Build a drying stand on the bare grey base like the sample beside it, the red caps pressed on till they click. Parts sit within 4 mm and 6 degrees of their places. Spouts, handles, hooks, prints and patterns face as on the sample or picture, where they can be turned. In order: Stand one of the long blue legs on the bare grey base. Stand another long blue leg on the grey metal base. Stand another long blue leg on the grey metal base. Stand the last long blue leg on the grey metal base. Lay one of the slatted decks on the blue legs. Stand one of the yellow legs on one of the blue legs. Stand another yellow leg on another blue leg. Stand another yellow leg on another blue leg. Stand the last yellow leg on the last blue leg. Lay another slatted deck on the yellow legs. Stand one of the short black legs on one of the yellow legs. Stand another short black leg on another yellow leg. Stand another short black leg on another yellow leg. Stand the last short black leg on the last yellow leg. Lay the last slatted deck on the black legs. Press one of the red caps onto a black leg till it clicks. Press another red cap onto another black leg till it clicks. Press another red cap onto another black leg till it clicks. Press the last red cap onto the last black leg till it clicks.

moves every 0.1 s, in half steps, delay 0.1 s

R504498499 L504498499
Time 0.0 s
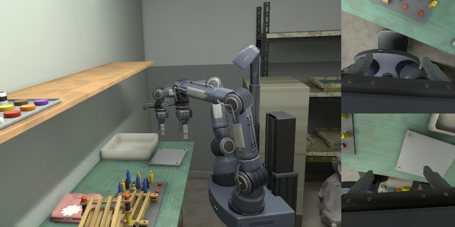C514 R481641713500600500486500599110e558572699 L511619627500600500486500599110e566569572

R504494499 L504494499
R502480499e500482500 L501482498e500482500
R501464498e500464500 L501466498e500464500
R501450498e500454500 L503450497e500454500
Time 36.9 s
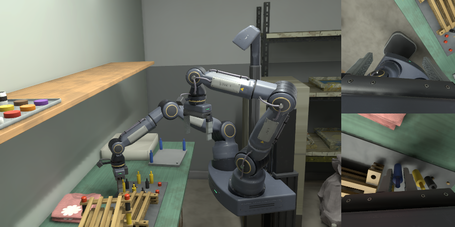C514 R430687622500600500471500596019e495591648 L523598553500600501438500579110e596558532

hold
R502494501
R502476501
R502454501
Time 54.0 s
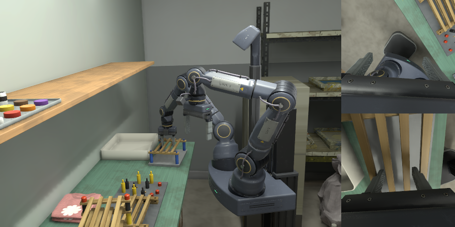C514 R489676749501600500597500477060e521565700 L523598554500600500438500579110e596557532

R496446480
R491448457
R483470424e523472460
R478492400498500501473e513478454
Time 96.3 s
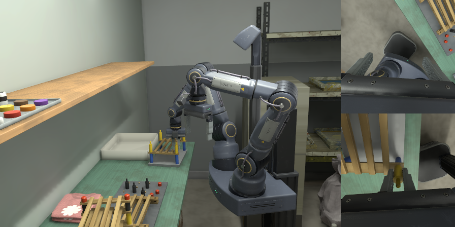C514 R502670716500600500599500487018e542551688 L523598553500600501438499579110e596557532

R502502499500500500515
R502500499
hold
hold
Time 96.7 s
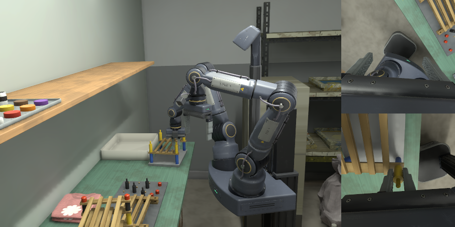C514 R502670716500600500599500487026e543551688 L523598554500600501438500579110e596558532

R502494499
R502476499
R501454498
R498432486e597496558
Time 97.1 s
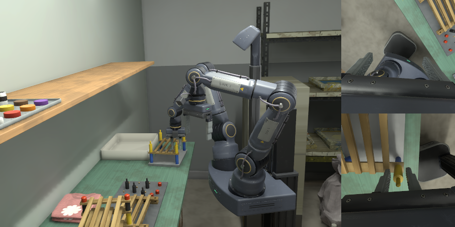C514 R502668716500600500599500487033e545550688 L523598554500600500438500579110e596558532

R492424475e616516601
R481442449e567518570
R469472424502502499527e496500493
R457498398e446482433
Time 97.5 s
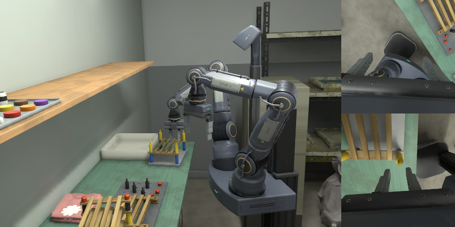C514 R500655710499600500599501487033e564552702 L523598554500600500438500579110e596557532

R454512390500500500500
R456520390
R458520394
R457522392
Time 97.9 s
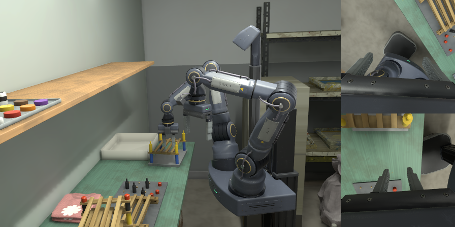C514 R491657689500600501599500487045e552549686 L523598553500600500438500579110e596558532

R457522392
R456520394
R456520394
R457520394
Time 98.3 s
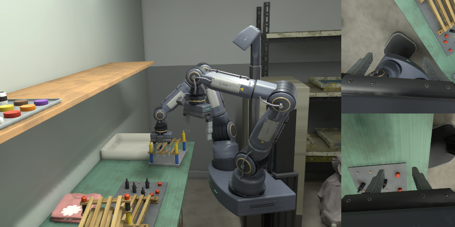C514 R481661666500600501599500487060e540550668 L523598553500600500438500579110e596558532

R457522392
R457520394
R455520392
R456520396
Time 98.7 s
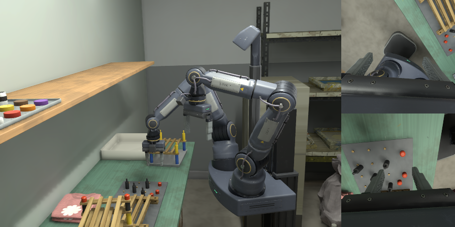C514 R472666644500600501599500487060e531556653 L523598553500600500438500579110e596558532

R455520392
R457520398
R456520394
R459520399
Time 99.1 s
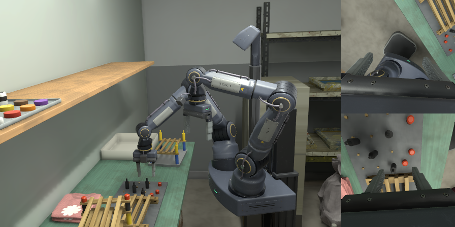C514 R463670622500600501599500487060e524565638 L523598553500600501438500579110e596558532

R462518407
R470512430
R479508452
R491502478
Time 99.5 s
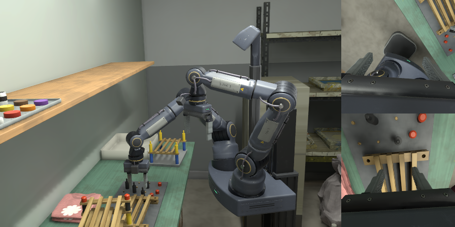C514 R455674602501600501599500487060e518577628 L523598553500600501438500579110e596558532

hold
hold
hold
hold
hold
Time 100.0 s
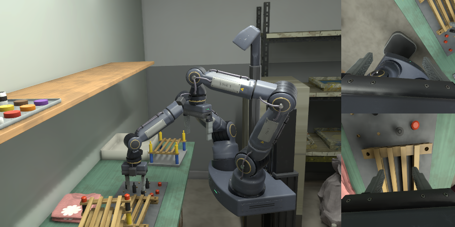C514 R453675599500600500599500487060e517579626 L523598553500600501438500579110e596558532

R502498506
hold
hold
hold
R500502485
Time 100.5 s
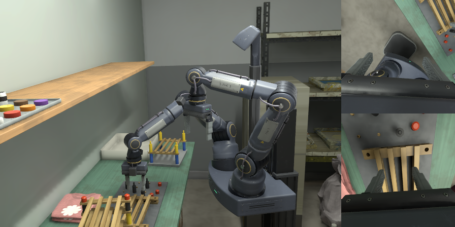C514 R453675599500600500599500487060e517579626 L523598553500600501438500579110e596558532

R495504464
R493508435
R491512421
R491528423
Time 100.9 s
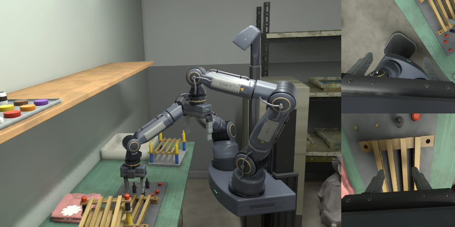C514 R452676592500600500599500487060e516583623 L523598553500600501438500579110e596558532

R494544437
R496550466
R498544488
R502536499
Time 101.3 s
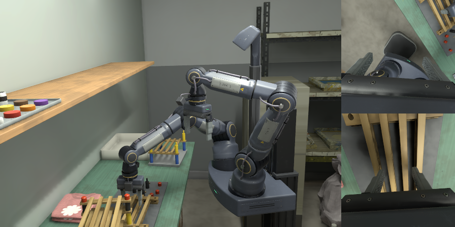C514 R451684579500600501599500487060e513595616 L523598553500600501438500579110e596558532

R502528501
hold
R501504504
hold
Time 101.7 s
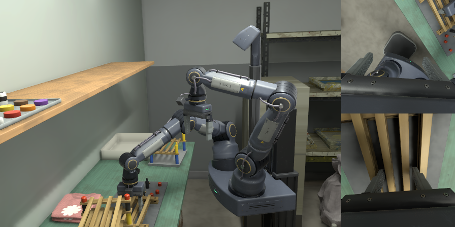C514 R451690578500600500599500487060e512599615 L523598553500600501438500579110e596558532

hold
R501498502500500500460
R501498502500500500460
R501498502500500500460
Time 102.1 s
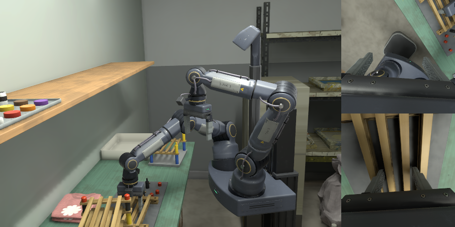C514 R451690579500600500599500487060e512598615 L523598553500600501438500579110e596558532

hold
hold
R502500501500500500460
R502496501500500500490
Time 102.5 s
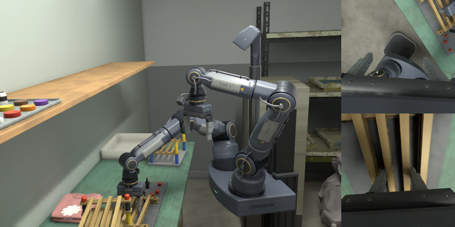C514 R450690578500600500599500487049e512599615 L523598553500600501438500579110e596558532

R502478501500500500490
R503454503500500500490
R503426511
R507408523
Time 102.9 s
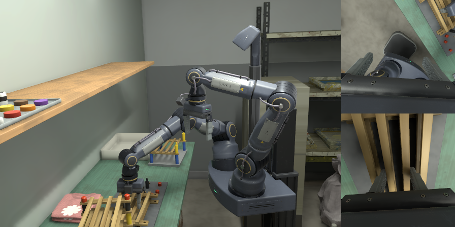C514 R451684579500600500599500487049e512596616 L523598553500600501438500579110e596558532

R513412550
R520434580500502500500
R524458601
R525470611500502500500
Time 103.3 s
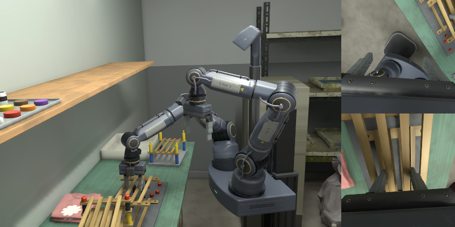C514 R453668591500600500599500486049e517582622 L523598553500600501438500579110e596558532

R528478613500502500500
R528480615
R528480613502502499500
R525480611
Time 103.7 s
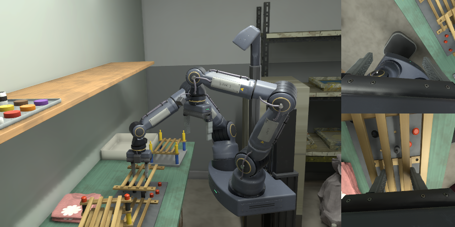C514 R459664614500600500599500485049e523568635 L523598553500600501438500579110e596558532

R526478615500502500500
R528478615500502500500
R526480615
R525480611500502500500
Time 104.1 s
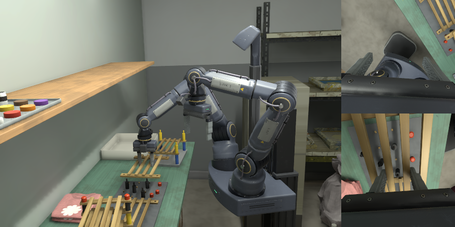C514 R464660637500600500599500484049e528559649 L523598553500600501438500579110e596558532

R526480613
R527480611502502499500
R527480611502502499500
R528478613
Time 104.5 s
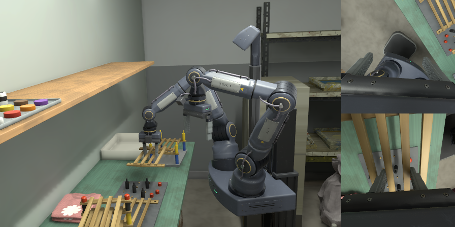C514 R469656660500600500598500483049e533553662 L523598553500600501438500579110e596558532

R528478613500502500500
R528480613500504500500e526490551
R527480611
R527480611
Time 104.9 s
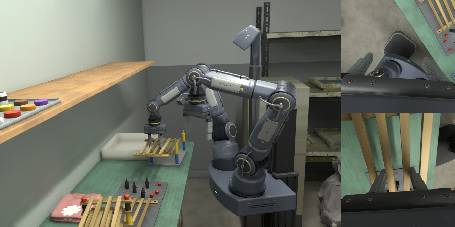C514 R475652684500600499598500481049e539550675 L523598554500600501438500579110e596558532

R528480613502502499500
R528480615
R527480611500502500500
R527480609500502500500
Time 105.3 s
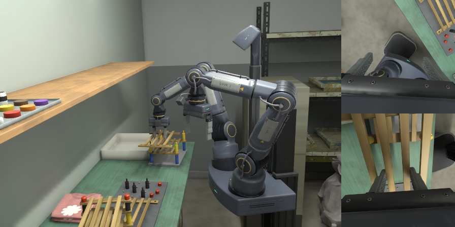C514 R480648707500600500598500480049e544550685 L523598554500600501438500579110e596557532

R527478611
R527480611502502499500
R528482613
R527490609500502500500
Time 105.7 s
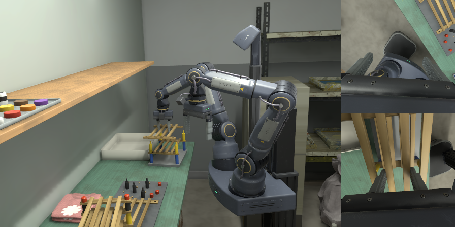C514 R485645731500600500598500479049e544551691 L523598554500600501438500579110e596557532

R523516589500502500500
R517542570
R510548539
R505540515
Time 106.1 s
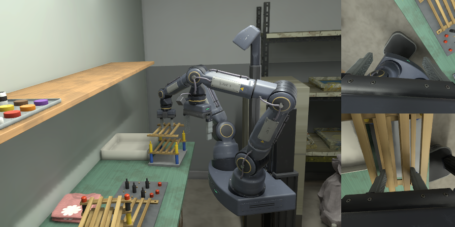C514 R489650748501600499597499478049e535555695 L523598554500600500438500579110e596557532

R502522501
hold
R504498499
hold
hold
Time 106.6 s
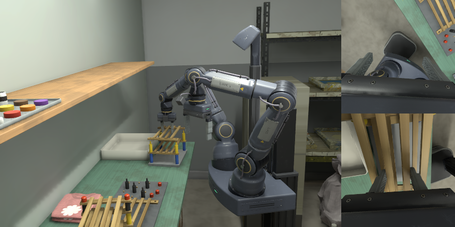C514 R489654749500600500597500478049e532557696 L523598554500600500438500579110e596557532

hold
R503496497
R503496495
hold
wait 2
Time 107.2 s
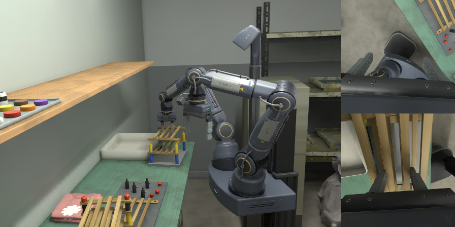C514 R489654749500600500597500478049e532557695 L523598554500600500438500579110e596557532

R502504499
R502512501
R502514501
R502514499
R501516498
